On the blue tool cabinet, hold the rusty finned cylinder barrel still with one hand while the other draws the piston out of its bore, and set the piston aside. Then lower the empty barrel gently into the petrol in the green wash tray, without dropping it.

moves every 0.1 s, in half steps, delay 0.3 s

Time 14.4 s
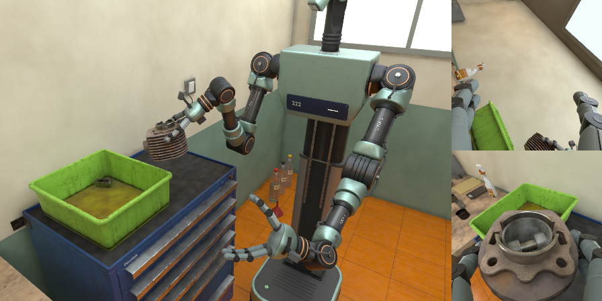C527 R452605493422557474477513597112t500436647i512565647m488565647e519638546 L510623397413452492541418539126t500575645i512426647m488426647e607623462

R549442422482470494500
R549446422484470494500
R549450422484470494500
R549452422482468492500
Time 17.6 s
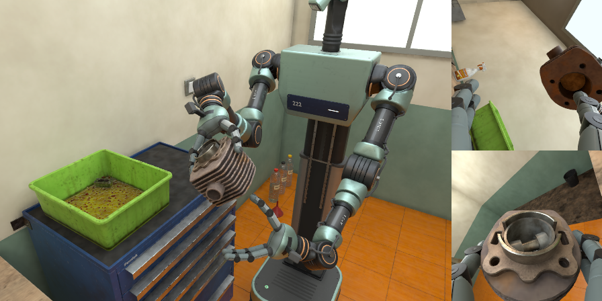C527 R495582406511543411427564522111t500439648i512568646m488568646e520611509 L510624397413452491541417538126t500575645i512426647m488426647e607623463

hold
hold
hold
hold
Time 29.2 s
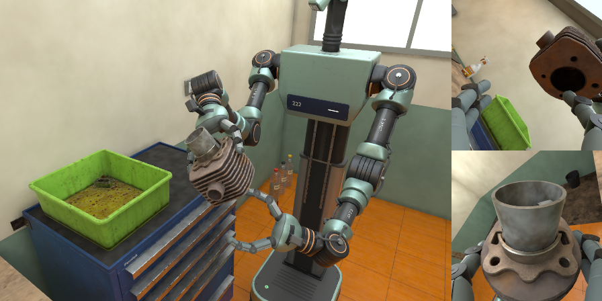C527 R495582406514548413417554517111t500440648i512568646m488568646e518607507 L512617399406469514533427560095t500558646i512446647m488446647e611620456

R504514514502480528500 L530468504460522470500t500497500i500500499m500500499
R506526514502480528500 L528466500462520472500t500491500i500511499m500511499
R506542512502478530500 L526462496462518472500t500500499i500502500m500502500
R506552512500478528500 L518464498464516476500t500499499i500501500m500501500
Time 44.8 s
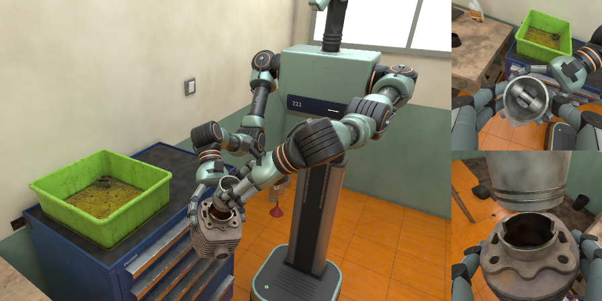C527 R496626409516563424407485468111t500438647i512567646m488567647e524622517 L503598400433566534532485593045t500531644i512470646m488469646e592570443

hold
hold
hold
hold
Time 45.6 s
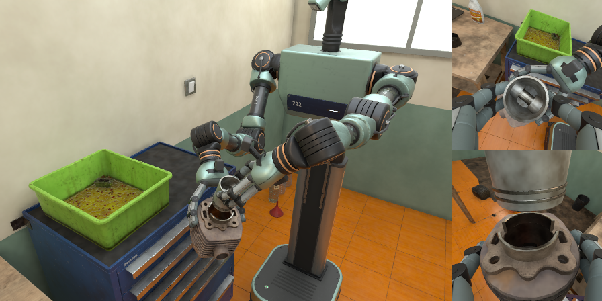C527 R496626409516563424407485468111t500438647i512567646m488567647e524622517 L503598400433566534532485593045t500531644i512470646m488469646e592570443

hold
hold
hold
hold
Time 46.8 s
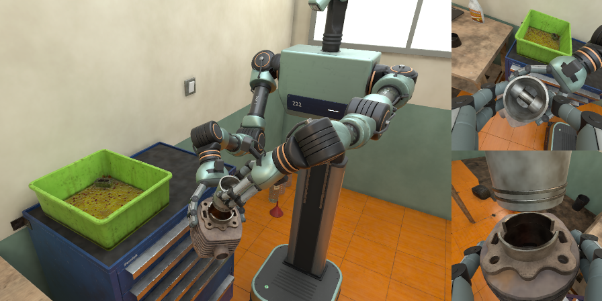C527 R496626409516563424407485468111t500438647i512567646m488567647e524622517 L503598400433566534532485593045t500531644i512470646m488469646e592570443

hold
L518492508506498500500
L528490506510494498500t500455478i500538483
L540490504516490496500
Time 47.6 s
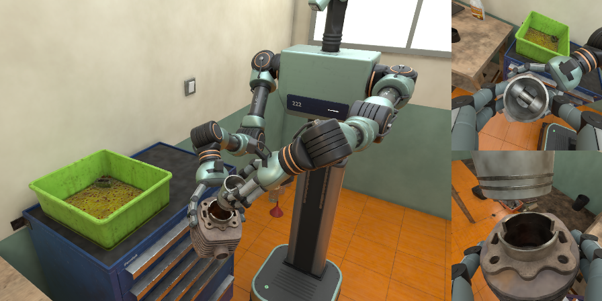C527 R496626409516563424407485468111t500438647i512567646m488567647e524622517 L507597399432564537527475593045t500532644i512470646m488469646e595575442

R471454588492532500500 L526506526524492492500
R465448598492534498500 L520512532524492492500
R465448598492536498500 L514514536526494492500
R465448594492536500500 L510520536528496492500
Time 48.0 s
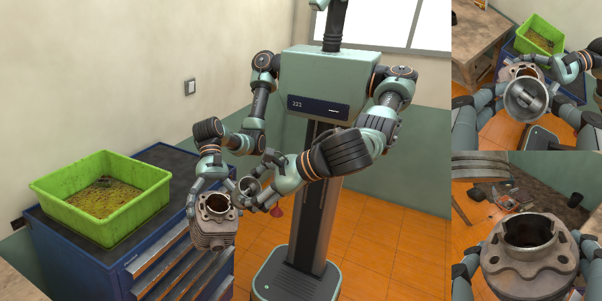C527 R493624415509561422404486477111t500438647i512567646m488567647e526626521 L514597399432560542519460590045t500532644i512470646m488469646e598580441

R467450594492536500500 L506524538528496492500
R465450596492538500500 L504526540528494492500
R463454594492536500500 L502522540528494492500
R455456592492538502500 L502524542530494492500
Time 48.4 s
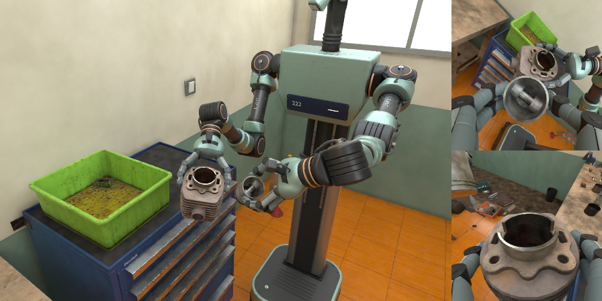C527 R485616435489557419401488504111t500438647i512567646m488567647e526634533 L516601405434556550512442580045t500532644i512470646m488469646e599586442

R449464586492536502500 L502522542528496492500
R445466582492536504500 L504522538528496490500
R441468579494538504500 L508522534528494490500
R443468580494538504500 L512520532528494490500
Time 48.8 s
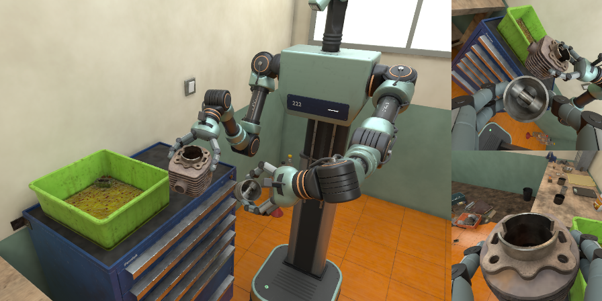C527 R475609454468554422406490532111t500438647i512567646m488567647e521638544 L515608413435548559504425566045t500532644i512470646m488469646e599593444

R445468580494538504500 L514520530528494490500
R445470580494538504500 L516518528526494492500
R445470580492538506500 L518518528526494492500
R445470580494536506500 L518518528526494490500
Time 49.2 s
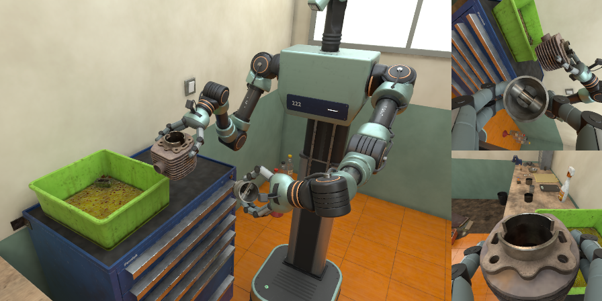C527 R459605473445550433420492560111t500438647i512567646m488567647e504635564 L515614421435538566494411546045t500532644i512470646m488469646e600601448

R447470578494536504500 L518516528526494490500
R445468578494538504500 L518518530526494490500
R445470576494536504500 L516520530526496490500
R447474580496538504500 L514520530528496490500
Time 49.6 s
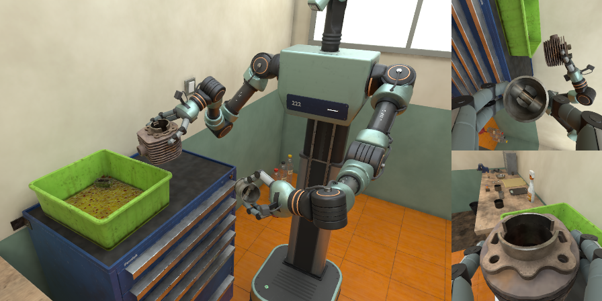C527 R447602487430547446437494578111t500438647i512567646m488567647e493628577 L516618426435530569487405529045t500532644i512470646m488469646e601607451

R457482578496536504500 L512518532528496492500
R479504576496536506500 L512520534530494492500
R505528574498536506500 L510520536530494490500
R527548570500534506500 L510520534530496490500
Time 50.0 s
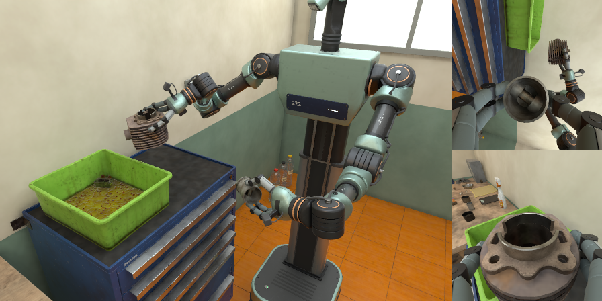C527 R433598504417544466461498592111t500438647i512567646m488567647e480611593 L518623432434521572478403509045t500532644i512470646m488469646e604614455

R537558566502532508500 L512520534528496492500
R537568562502530508500 L512522534530496490500
R532570554500526508500 L510520532530496490500
R518578536500518506500 L512520530528496490500
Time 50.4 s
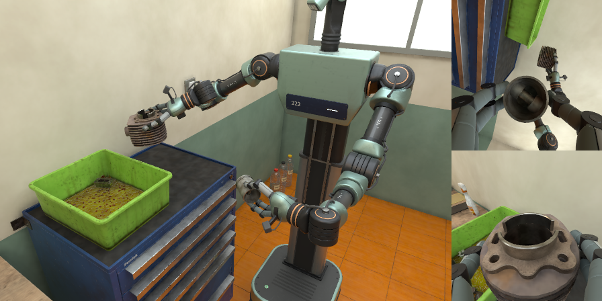C527 R431608521409541490489499599111t500438647i512567646m488567646e487614601 L519629440432508573470406483045t500532644i512470646m488469646e607623463

R506582516502508504500 L514520530526496490500
R500578504 L514520528528496490500
R500564500 L514518526528496490500
R504534500 L514512522522496492500
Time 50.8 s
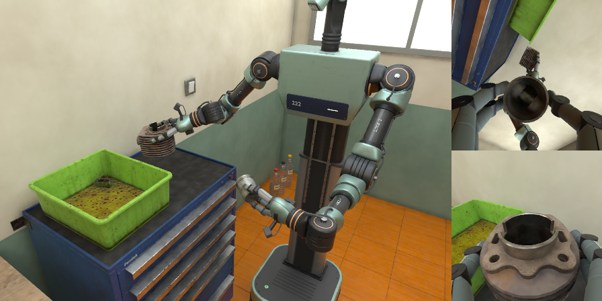C527 R435625530408538504504499600111t500438647i512567646m488567646e501627602 L520634446430499572465413465045t500532644i512470646m488469646e608627468

R508506500 L514506516514498494500
R508496502 L512500510
R508500502 L510498504502500500500t500455479m500540482
R508512502
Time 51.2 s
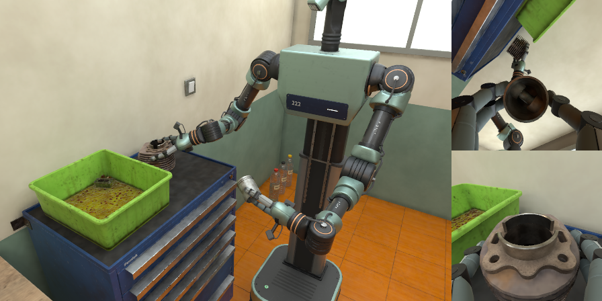C527 R434642530408538506506498600111t500438647i512567646m488567646e514634602 L521638451427491568460425447045t500532644i512470646m488469646e612633475

R506518500 L506496500
R508516500
R508508502
R508502502
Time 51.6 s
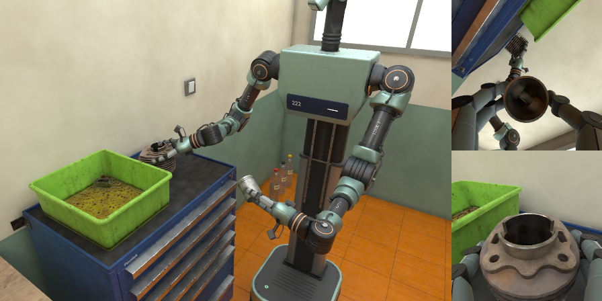C527 R434647531408538506505498600111t500438647i512567646m488567646e517635601 L522639452427490568459427445045t500532644i512471645m488469646e612633476

R508500502
R508496502
R508496502
hold
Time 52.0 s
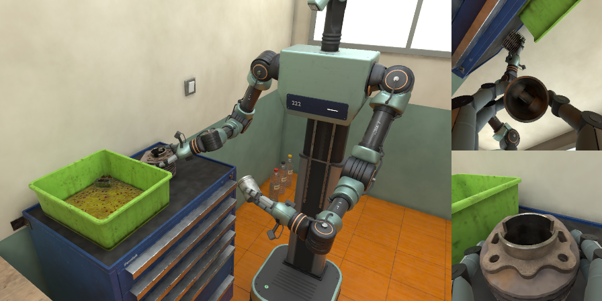C527 R434651530408538506505498600111t500438647i512567646m488567646e519636600 L522639452427490568459427445045t500532645i512471645m488469646e612633476

hold
hold
hold
hold
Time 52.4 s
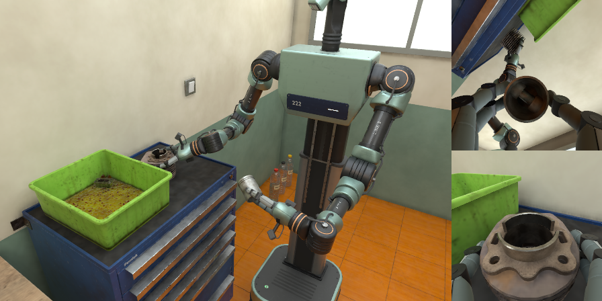C527 R434652531407537505505499600111t500438647i512567646m488567647e521637600 L522639452427490568459427445045t500532645i512471645m488469646e612633476

L508494502
L510494502
hold
hold
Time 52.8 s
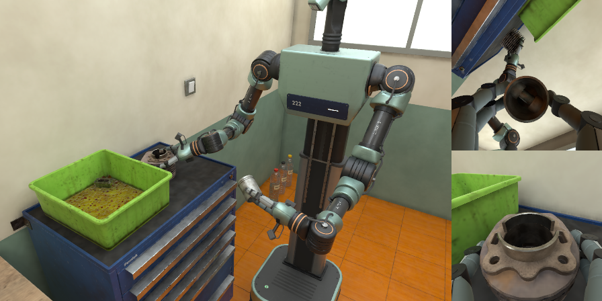C527 R434652531407537505505499600111t500438647i512567646m488567647e521637600 L522639452427490568459427445045t500532645i512471645m488469646e612633476

hold
R502496500t500533501i500471503m500471503
Rt500505501i500495501m500495501
Rt500499500i500501500m500501500
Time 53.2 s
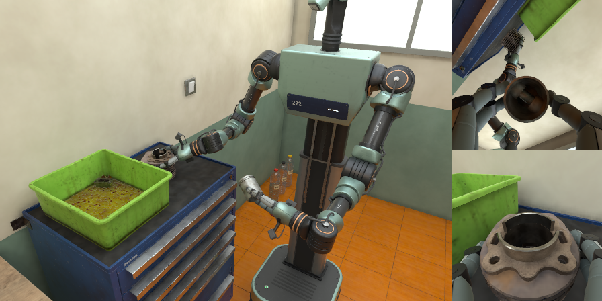C527 R434652531407537505505499600111t500438647i512567646m488567647e521637600 L522638452427490568459427445045t500532645i512471645m488469646e612634476

Rt500498500i500502500m500502500
Rt500497501i500503501m500503501
Rt500493500i500505501m500504501
R504502502t500491499
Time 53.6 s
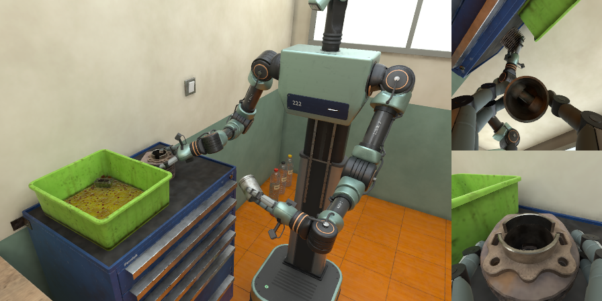C527 R434652531407536505505499600115t500436647i512569646m488569646e520637600 L523638452427490568459427445045t500532645i512471645m488469646e612634476

Ri500501500 L502496502
hold
Rt500499499
hold
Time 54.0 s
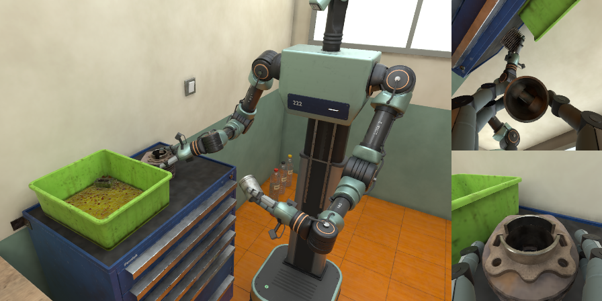C527 R434652530407537506505498600126t500429647i512575646m488574647e520637600 L523638452427490568459427445045t500532645i512471645m488469646e612633476

hold
Rt500499500
hold
R502500500
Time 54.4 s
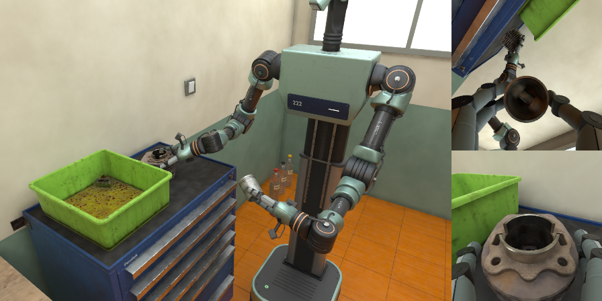C527 R434652531407537506505498600126t500426646i512574646m488574647e520637600 L523638452427490568459427445045t500532645i512471645m488469646e612634476

R502502500
hold
R502498500
hold
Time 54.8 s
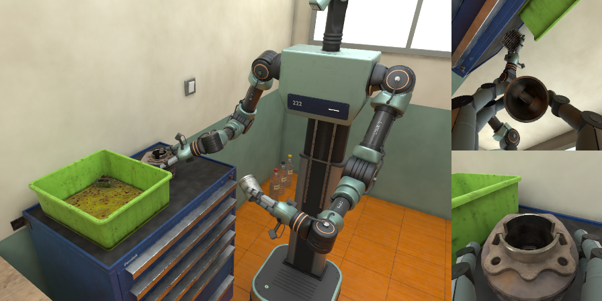C527 R434653530407537506505498600126t500425646i512574646m488574647e521637600 L523638452427490568459427445045t500532645i512471645m488469646e612634476

hold
hold
hold
Ri500500501
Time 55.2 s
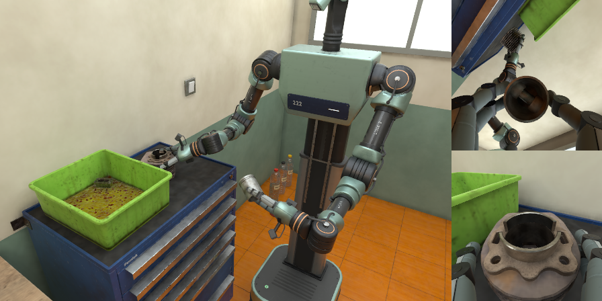C527 R434653530407537506505498600126t500425646i512574646m488574647e521637599 L523638452427490568459427445045t500532645i512471645m488469646e612634476

hold
R502488502i500499501
R502476502m500499500
R502456500
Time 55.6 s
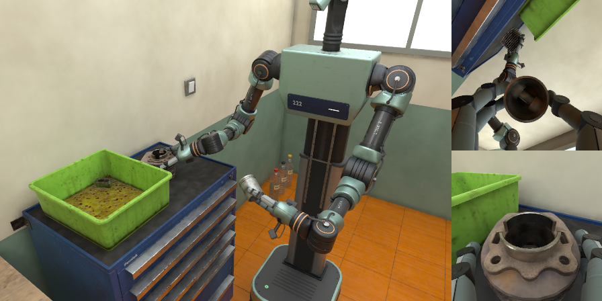C527 R434653530407537506505498600126t500425646i512575646m488574647e521637599 L523638452427490568459427445045t500532645i512471645m488469646e612634476

R502438500
R502438502
R502454502t500502500i500498500m500499500
R508470500502500498500t500510500i500490500m500490500
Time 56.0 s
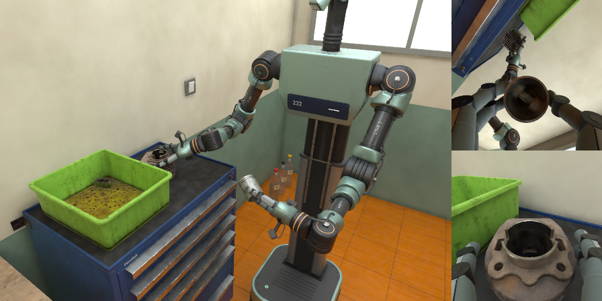C527 R434648530407537506505498600126t500425646i512574647m488574647e518636600 L523638452427490568459427445045t500532645i512471645m488469646e612634476

R514478496504500496500t500512500i500489500m500488500
R528474488510496492500t500510499i500490499m500489499
R544466478514490484500t500508499i500491499m500490499
R562472461516476476500t500506500i500490500m500489500
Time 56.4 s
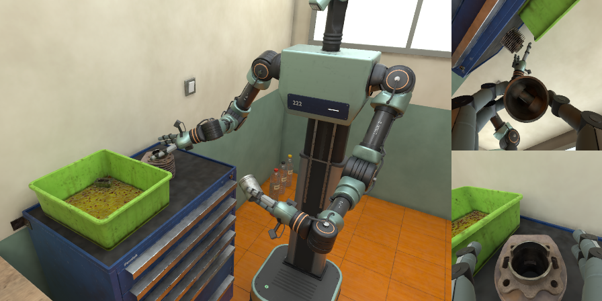C527 R434638530408538506505498600124t500428646i512570648m488570647e512633601 L523638452427490568459427445045t500532645i512471645m488469646e612634476

R575486441518460468500t500506500i500489500m500488500
R577508427514448466500t500506500i500489500m500495500
R571530421506442468500t500507500i500496500m500495500
R567542417498440472500t500508500i500496500m500496500
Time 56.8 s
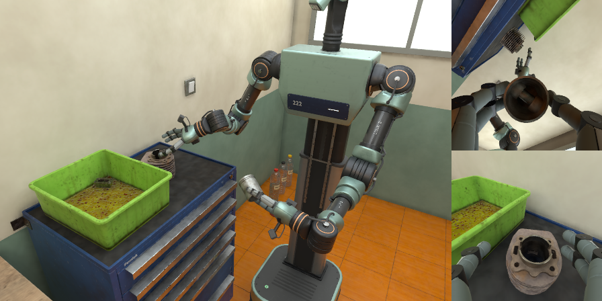C527 R445633523414551499491487599095t500442646i512555647m488553647e516638592 L523638452427490568459427445045t500532645i512471645m488469646e612634476

R569544417492440474500t500499500i500498500m500498500
R575536421488438478500t500513500i500486499m500486499
R583524427484434482500t500502500i500498500m500499500
R591510437484430488500t500503500
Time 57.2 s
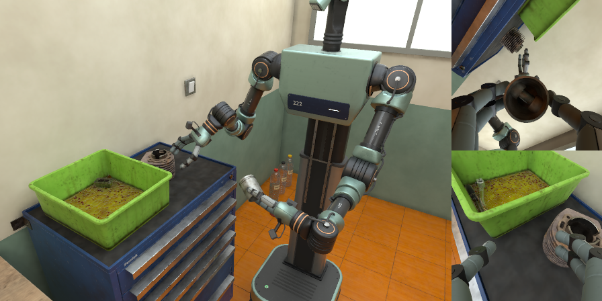C527 R461640504434568468448490585080t500450646i512547647m488546647e519640590 L523638452427490568459427445045t500532645i512471645m488469646e612634476

R596496449482428492500i500505500
R602486461480428492500
R608482469478430488500
R606474471472436486500
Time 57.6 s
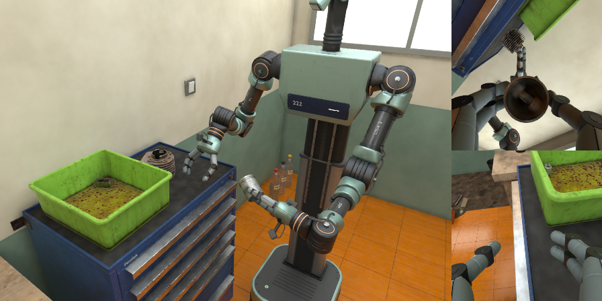C527 R480644488467569436413504549072t500454646i512543647m488544647e517637597 L523638452427490568459427445045t500532645i512471645m488469646e612634476

R602464469464440484500
R578460467462454486500
R552458466462468490500
R530466472470480494500
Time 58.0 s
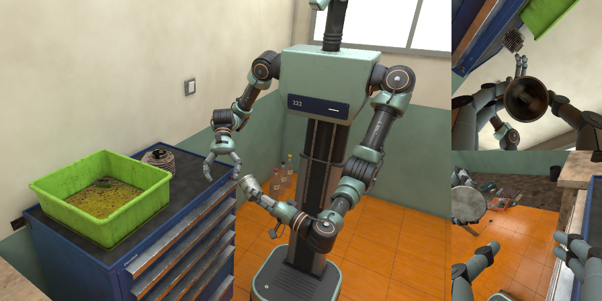C527 R501640481504559419401515505074t500454646i512545647m488545647e515634601 L523638452427490568459427445045t500532645i512471645m488469646e612634476

R516478482480490496500
R508488492488496498500
hold
hold
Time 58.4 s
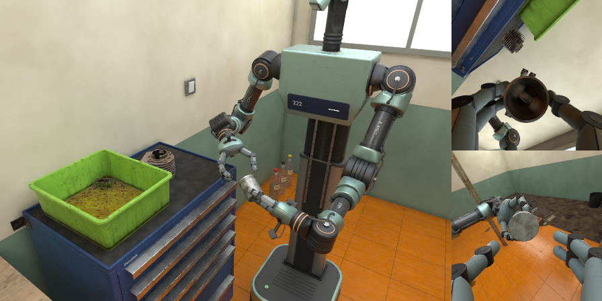C527 R514631474531535411405519475074t500454646i512545647m488545647e518637598 L523638452427490568459427445045t500532645i512471645m488469646e612634476

hold
hold
hold
hold
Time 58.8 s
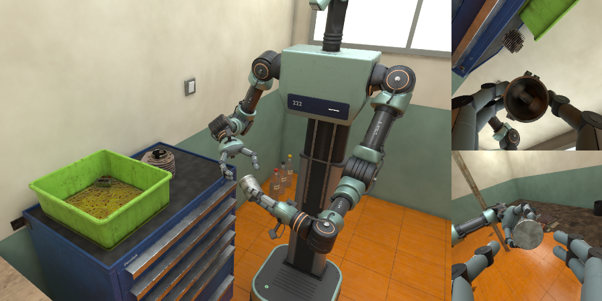C527 R514630473532530410406519472074t500454646i512545647m488545647e519638597 L523638452427490568459427445045t500532645i512471645m488469646e612634476

hold
R502500500
hold
hold
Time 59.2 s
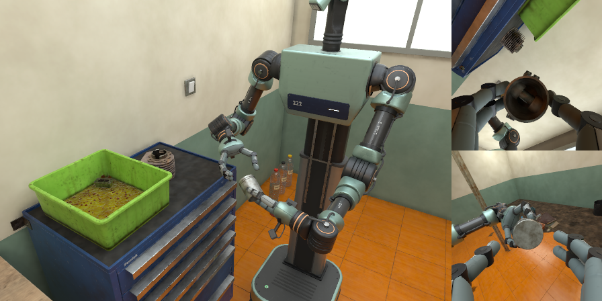C527 R514630473532530410406519472074t500454646i512545647m488545647e519637597 L523638452427490568459427445045t500532645i512471645m488469646e612634476

hold
R504500496
R508502488
R512508474
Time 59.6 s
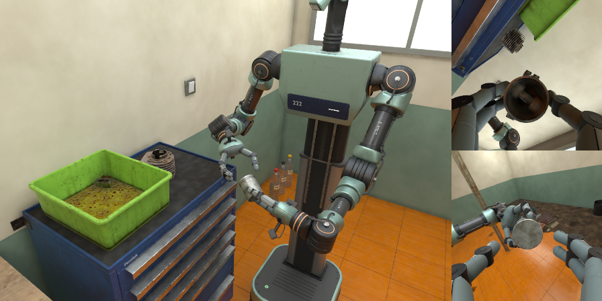C527 R514630473532530410406519472074t500454646i512545647m488545647e520638597 L523638452427490568459427445045t500532645i512471645m488469646e612634476

R516512464t500503500i500496500m500496500
R516510466t500511500i500488500m500488500
R514508472t500511500i500488500m500488500
R510506482t500511499i500488500m500488500
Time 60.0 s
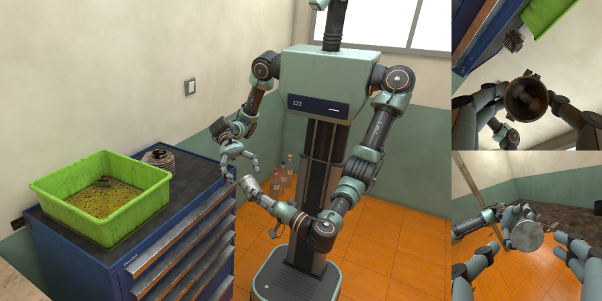C527 R515631470532530410406519472074t500454646i512545647m488545647e525641591 L523638452427490568459427445045t500532645i512471645m488469646e612634476

R506504490t500512499i500489500m500489500
R504500496t500511497i500492498m500493498
Rt500528490i500478494m500480494
Rt500543478i500465486m500467487
